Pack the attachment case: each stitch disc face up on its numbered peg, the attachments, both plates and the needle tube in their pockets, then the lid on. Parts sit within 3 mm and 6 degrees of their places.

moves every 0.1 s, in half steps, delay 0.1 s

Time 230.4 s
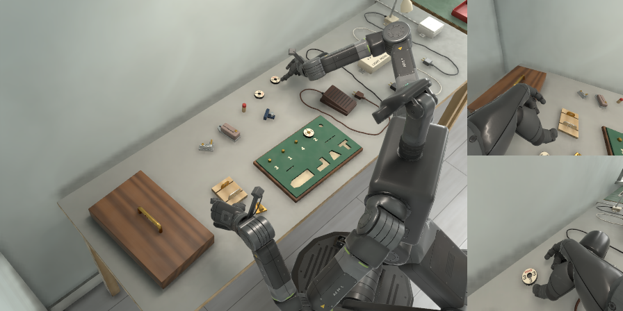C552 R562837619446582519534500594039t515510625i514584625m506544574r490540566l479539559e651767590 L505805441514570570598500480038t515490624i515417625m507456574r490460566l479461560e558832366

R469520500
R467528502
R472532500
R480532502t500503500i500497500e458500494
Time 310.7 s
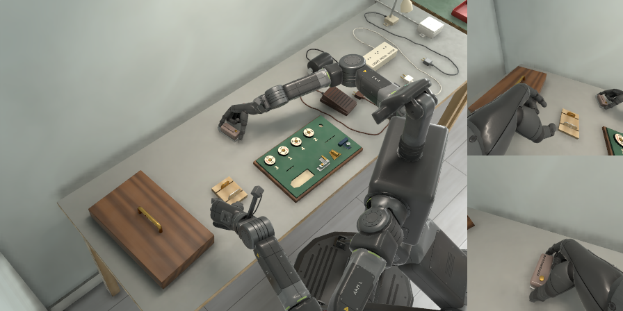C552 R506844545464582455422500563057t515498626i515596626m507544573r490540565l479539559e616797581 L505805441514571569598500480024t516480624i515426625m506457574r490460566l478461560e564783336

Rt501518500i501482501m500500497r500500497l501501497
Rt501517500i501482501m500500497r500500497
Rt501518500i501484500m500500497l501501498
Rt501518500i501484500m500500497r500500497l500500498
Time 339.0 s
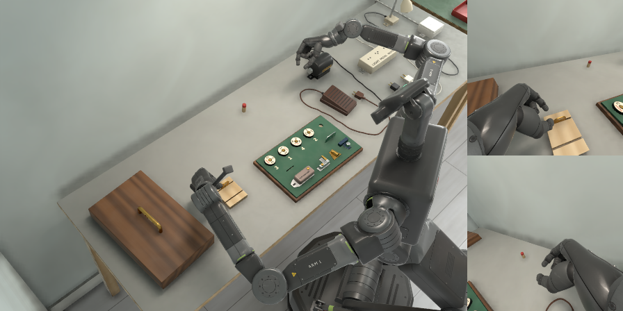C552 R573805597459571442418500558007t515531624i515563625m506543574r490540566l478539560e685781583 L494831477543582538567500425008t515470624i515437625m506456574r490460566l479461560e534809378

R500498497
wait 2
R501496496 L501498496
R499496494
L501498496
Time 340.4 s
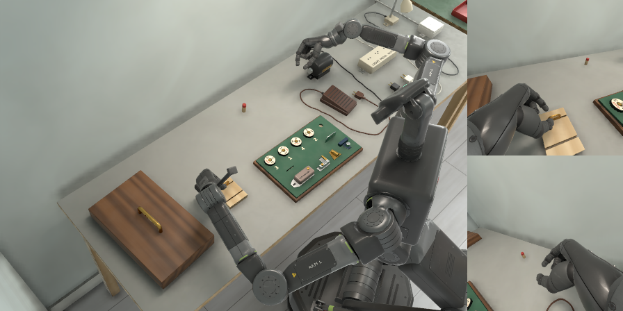C552 R572805597459571442418500558007t515531624i515563625m506543574r490540566l478539560e685781583 L498836480543582538566500425007t515469624i515438625m506456574r490460566l479461560e535811378

R503496497 L506524502t500497500i501504500m500501500r500501500l501500500
L503516500t500498501i500501501m500500501r500500501
L500508497i500501501
Lt500497500i500504500
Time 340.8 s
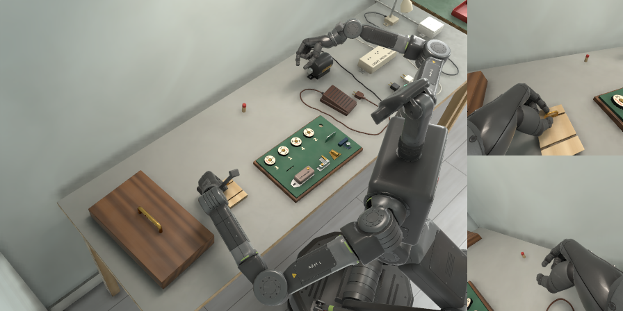C552 R572805596459571442418500558007t515531624i515563625m506543574r490540566l478539560e685781583 L499841481543582538566500425002t515466624i516442625m506457574r490460566l479461559e536813379

Lt500495500
Lt500495500i501504500
L503496497t500496500i501504500
Lt500495500
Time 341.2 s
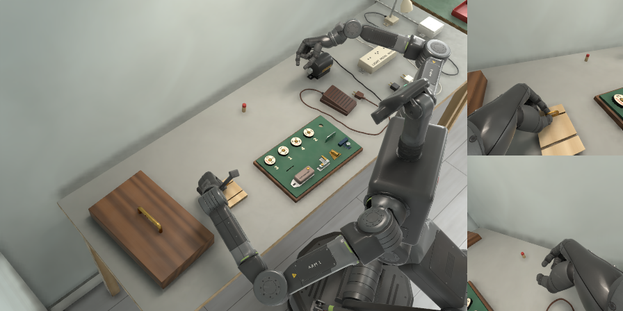C552 R572805597459571442418500558007t515531624i515563625m506543574r490540566l478539560e685781583 L499841480543582538566500425000t515461625i517446626m506456574r490460566l479461560e536814379

L501492498t500496498i500504498m500500499r500500499l500500499
L501488498t501492497i501508497m500500497r500500497l500500497
L501482498t501492496
L501480496t501491497i502508497m500500497r500500497l501500497
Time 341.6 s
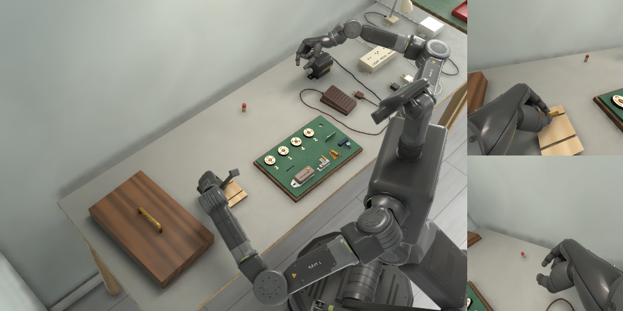C552 R572805596459571442418500558007t515531624i515563625m506543574r490540566l478539560e685781583 L499840481543582538566500425000t515460624i516447625m506456573r490460565l479461559e536813379

L500480497m500500497r500500497l501500497
L501482498i501508497m500500497r500500497
L501488498m500500497r500500497l500500498
Lm500500497r500500497l500500498
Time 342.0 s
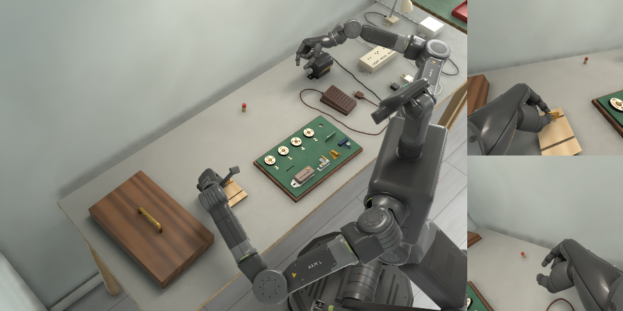C552 R572805596459571442418500558007t515531624i515563625m506543574r490540566l478539560e685781583 L499837480543582538566500425000t515460624i517447625m506456569r490460561l479461555e535812379

hold
Lm500500497r500499498l500499498
hold
L503490500m500500497r499499498
L506478499
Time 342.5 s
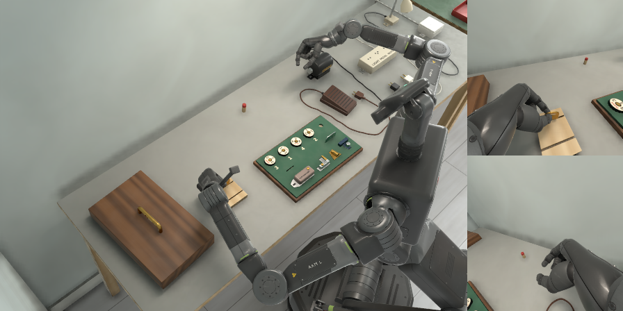C552 R572805596459571442418500558007t515531624i515563625m506543574r490540566l478539560e685781583 L499836480543582538566500425000t515460624i517447625m507456565r491459558l479460552e535812378

L517466504m500499498r499499499l500499499
L538464510500498500500e499482492
L562470519500496500500
L584480527500494500500r500498499
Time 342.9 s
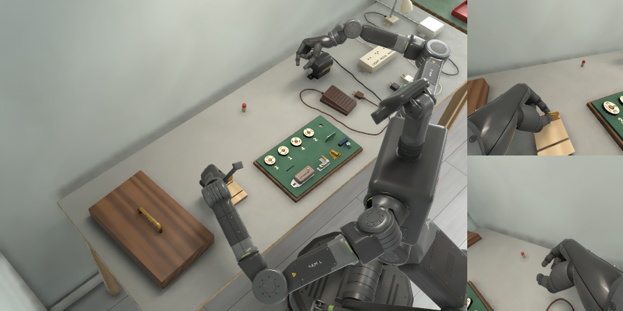C552 R572805596459571442418500558007t515531624i515563625m506543574r490540566l478539560e685780583 L502832481543582538566500425000t515460624i517447625m507455563r490459557l478459551e535810378

L597494530498494499500
L600496533500494497500
L601498534500494497500
L603498535500494500500
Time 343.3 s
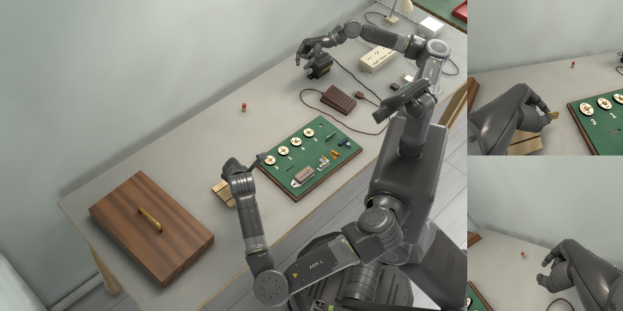C552 R572805596459571442418500558007t515531624i515563625m506543574r490540566l478539560e685780583 L521829488542582539569499428000t515460624i517447625m507455562r490457556l478459551e536810377

L601498534500494500500
L600498533500494497500
L594498530500494497500
L584500527498494499500
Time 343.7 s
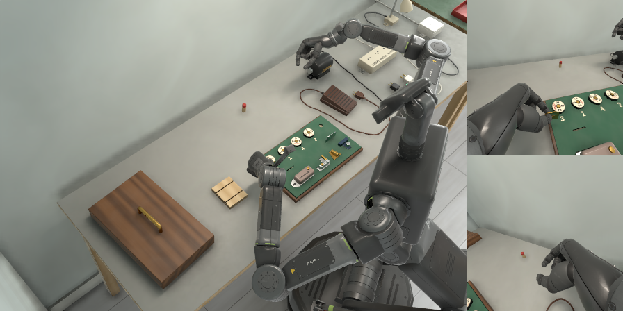C552 R572805596459571442418500558007t515531624i515563625m506543574r490540566l478539560e685780583 L542829495540582541573498431000t515460624i517447625m507455562r490457556l478459551e535814383

L570508521
L550518515500496500500
L529524508
L513522503
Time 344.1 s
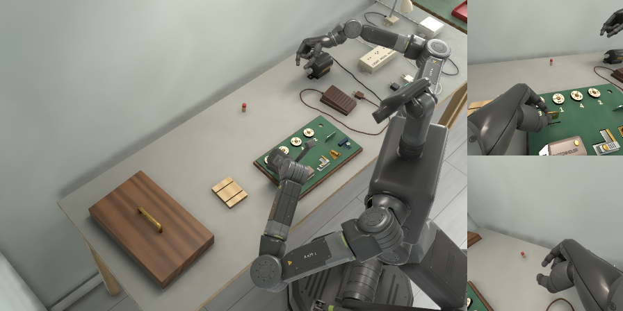C552 R572805597459571442418500558007t515531624i515563625m506543574r490540566l478539560e685780583 L556831500539582542575498434000t515460624i517447625m507455562r490457556l478459551e536819391

L504516498
hold
hold
hold
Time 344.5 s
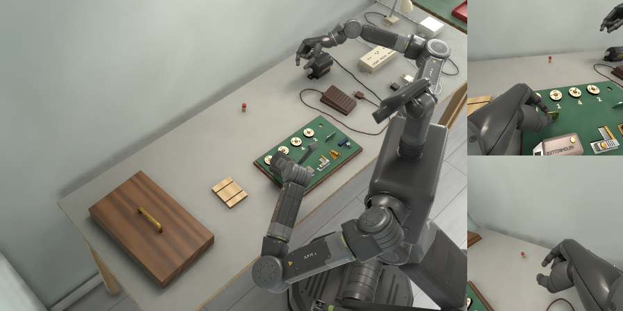C552 R572805596459571442418500558007t515531624i515563625m506543574r490540566l478539560e685780583 L558834500539582542575498434000t515460624i517447625m507455562r490457556l478459551e537822392

hold
Lt502493498i501509497
hold
hold
L502498501490498510500e487486525
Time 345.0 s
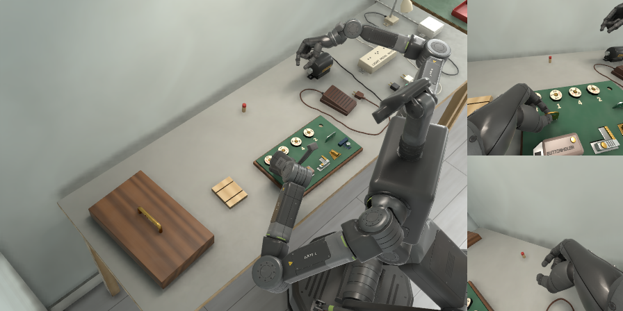C552 R572805596459571442418500558007t515531624i515563625m506543574r490540566l478539560e685780583 L558834500539582542575498434000t515460624i516447625m507455562r490457556l478459551e537822392

L502498504479498519500
L505494507477498525500
L505498504478498524500
L502500501485498516500
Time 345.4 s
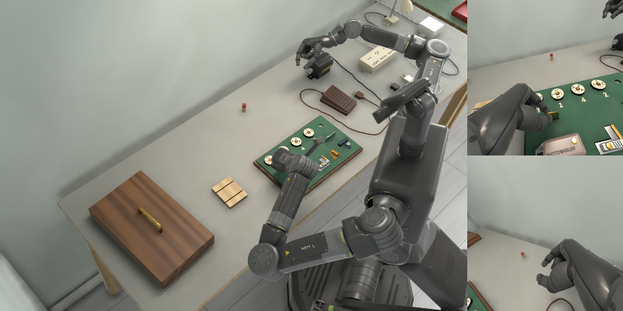C552 R572805597459571442418500558007t515531624i515563625m506543574r490540566l478539560e685780583 L558834501527591531576499436000t515460624i516448625m507455562r490457556l478459551e534818399

L501504498
L500504497
L502502494
L505500494
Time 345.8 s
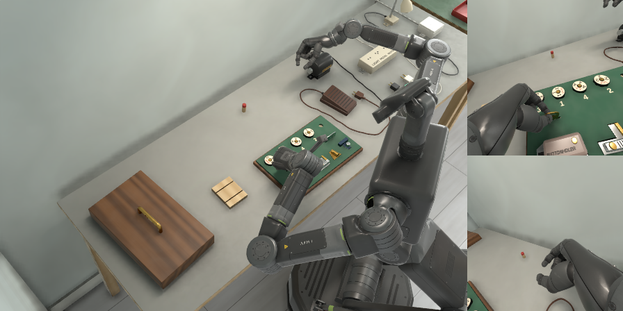C552 R572805596459571442418500558007t515531624i515563625m506543574r490540566l478539560e685780583 L558836501523594527577500436000t515460624i516448625m507455562r490457556l478459551e533817404

L506500492
L506500492
L506500492
L504500498
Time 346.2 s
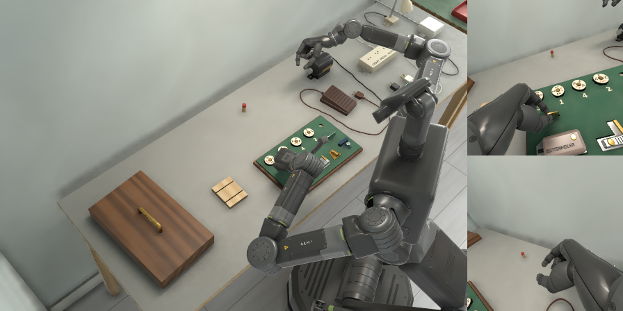C552 R572805596459571442418500558007t515531624i515563625m506543574r490540566l478539560e685780583 L559836500523594527577500436000t515461624i516448625m507455562r490457556l478459551e533817404

L502500504
L501502508501500498500
L501502508503500497500
L500504503508500494500
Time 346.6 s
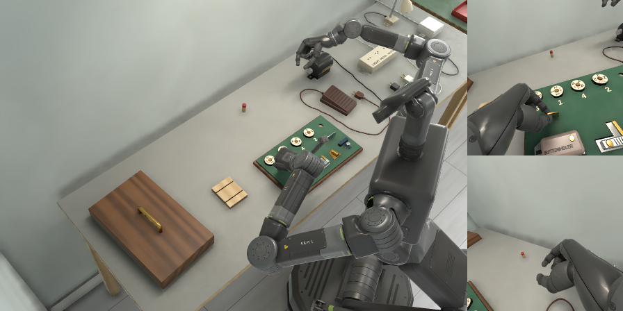C552 R572805596459571442418500558007t515531624i515563625m506543574r490540566l478539560e685780583 L559836501523593527577500436000t515461624i517448625m507455562r490457556l478459551e533818404

L497502497512500489500
L495504491515500484500
L492506491517500483500
L492506491517500483500
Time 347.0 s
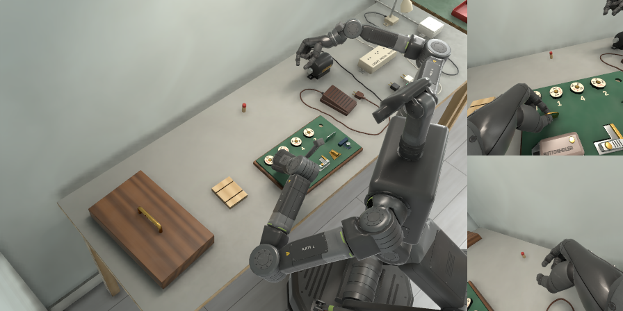C552 R572805596459571442418500558007t515531624i515563625m506543574r490540566l478539560e685780583 L558837501531588535577498436000t515461624i517448625m507455562r490457556l478459551e535820400

L492506491514500486500
L495504493508500491500
Le499496492
L501498498
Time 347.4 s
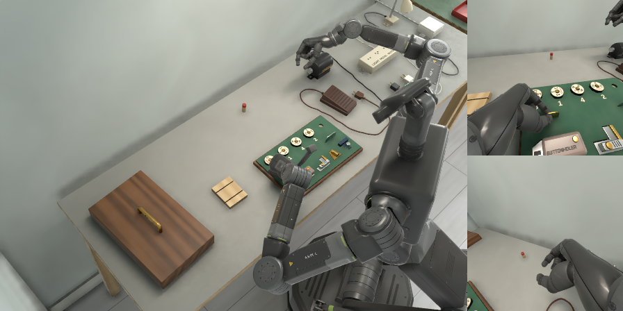C552 R572805596459571442418500558007t515531624i515563625m506543574r490540566l478539560e685780583 L557838500539583541576496436000t515461624i517448625m507455562r490457556l478459551e538823392

hold
hold
hold
L500500497t502493498i501506498m500500501
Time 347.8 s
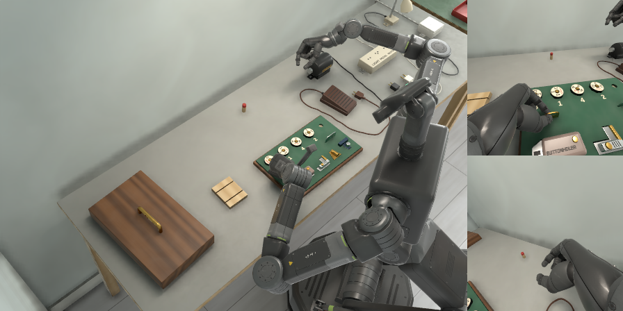C552 R572805596459571442418500558007t515531624i515563625m506543574r490540566l478539560e685780583 L558838501539583541577496436000t515461624i517448625m507455562r490457556l478459551e538822391

L500502497t502494498i501505498m500500502r500500501l500500501
L501504498t502495499i501504499m500501503r500501502l500500502
Lt501497499i500503499
Lt500499500i500501500m500500499r500500499l501500500
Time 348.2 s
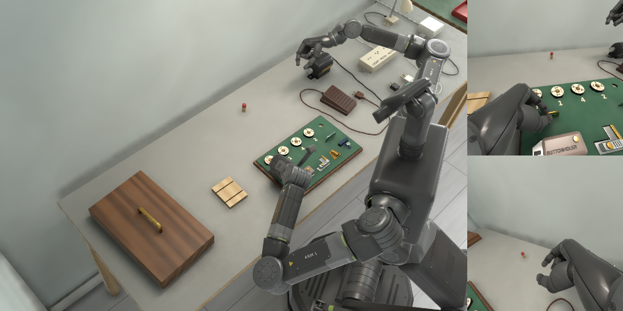C552 R572805596459571442418500558007t515531624i515563625m506543574r490540566l478539560e685780583 L557839500539583541577496436000t516460624i517447626m507456565r490458557l478459552e538823391

Lt500501500i500500499m500499498l500500499
Lt500501500i500499500
Lt500502500i500498500l500500499
Lt500502500i500497500
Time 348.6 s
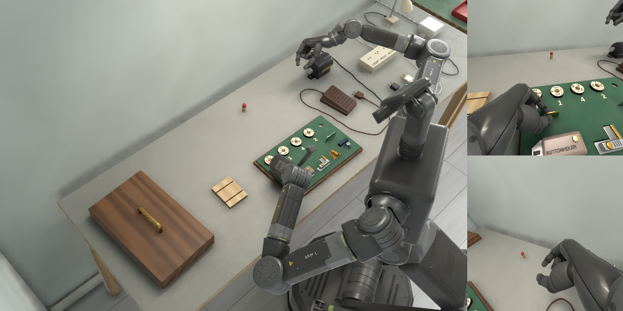C552 R572805596459571442418500558007t515531624i515563625m506543574r490540566l478539560e685780583 L558839501539583541577496436000t515462625i516446626m507455563r490457556l478459551e538823391

L500498497t500506500i499494500m500501501r500500501l501501501
Lt500506500i499492500m500499503r500500503l500500503
Li499494500m500500505r500501503l500501503
Lm500501504r500502507l501501506
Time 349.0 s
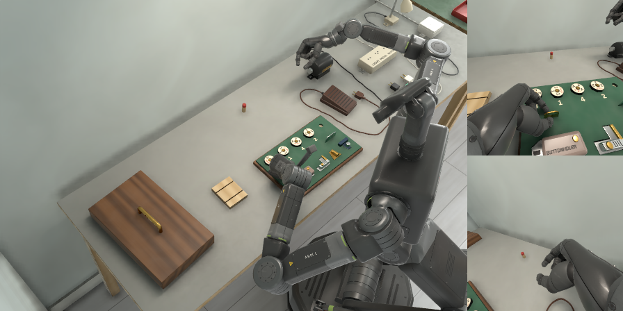C552 R572805596459571442418500558007t515531624i515563625m506543574r490540566l478539560e685780583 L558839500539583541577496436006t515468625i516439625m507455565r490458558l478459553e538823391

Lm500503505
Lm500502504r500500503l500500503
Lm500500505r500500502l500500502
Lm500500502r500500502
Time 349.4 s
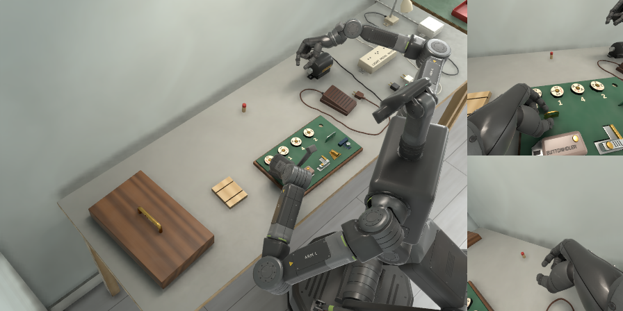C552 R572805596459571442418500558007t515531624i515563625m506543574r490540566l478539560e685780583 L558839500539583541577496436006t515469625i515437625m507457571r490459564l479460558e538823391

Lm499499502
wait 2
Rt500499500i500502500m500500501
Rt499490502i500513502m499501510
Rt499475502i503528502m498514535
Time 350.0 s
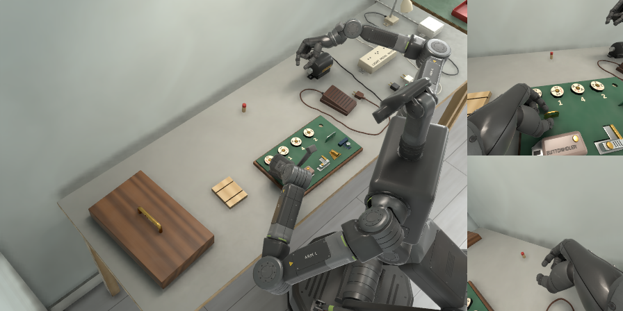C552 R572805596459571442418500558008t515530625i515564626m506543575r490540566l478539560e685780583 L558839500539583541577496436007t515469625i515437625m506456574r490459566l478460559e538823391

Rt500466500i507534500m498542547
Rt501468497i504528497m500554538
Rt501480496i505516496m502546515
Rm502526501
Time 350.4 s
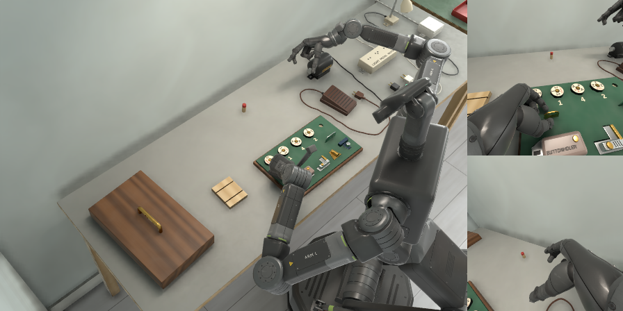C552 R572805596459571442418500558087t515493625i521602625m505589626r490540566l478539560e685780583 L558839500539583541577496436007t515469625i515437625m506456574r490459566l478460559e538823391

Ri503503499m501511499
hold
hold
hold
R491486495501500498500t500509501i500498500m500497500 L501484498
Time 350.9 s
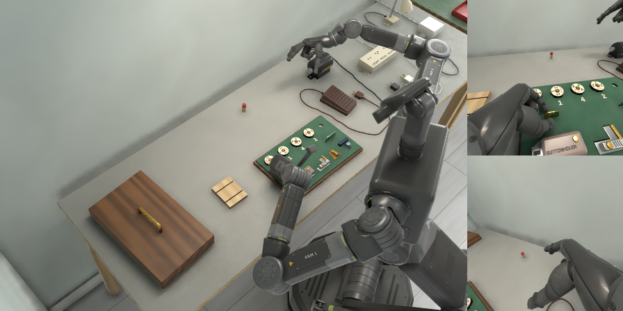C552 R572805596459571442418500558096t515488623i524603625m506606625r490540566l478539560e685780583 L558839500539583541577496436007t515469625i515437625m506456574r490459566l478460559e538823391

R481476492504502498500t500514501i500492500m500491500 L500466497
R457474483509502495500t500516501i500490500m500488500 L498442496
R437484477512502492500t500514500m500488500 L494428495501498498500
R413490468514502489500t500514500i500492499m500488500 L482412490501496498500
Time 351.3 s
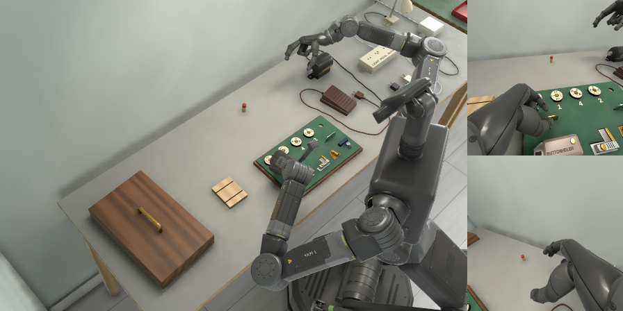C552 R566802595460574446419500558076t515503624i523593626m506596625r490540566l478539560e682779585 L557831500538583541577496436007t515469625i515437625m506456574r490459566l478460559e536820393

R401494466519502487500t500514500i500489500m500488500e403476524 L470404483503494500500e470442502
R394496462519502487500t500513500i500489500m500488500e394468519 L455406473503492500500
R395500464520504488500t500509500i500488500m500488500e387466511 L439416463504490498500
R398520463519504487500t500502500i500488500m500488500 L427428453505486497500
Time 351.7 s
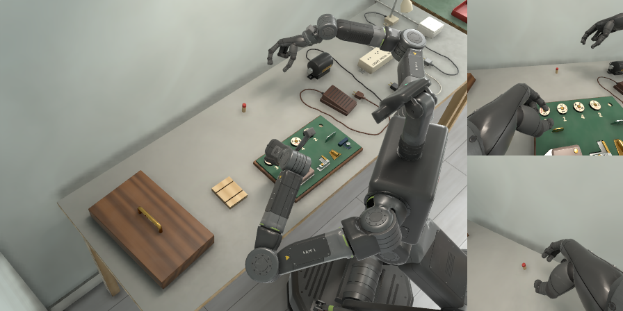C552 R546801589467583455420500559046t515520624i523581626m506580625r490540566l478539560e663775590 L550813497537582545580497440007t515469625i515437625m506456574r490459566l478460559e531810393

R406536467519504487500t500501500i500495500m500495500 L422448444505484497500
R420560471516502490500t500501500i500495500m500496500 L420462437507482498500
R437578477514502493500t500506499i500497499m500497499r500500499l501500499 L419474429507480498500
R459584484509502495500t499500500i500498500m500498500r499500500l501500500e447514493 L424486422507480498500
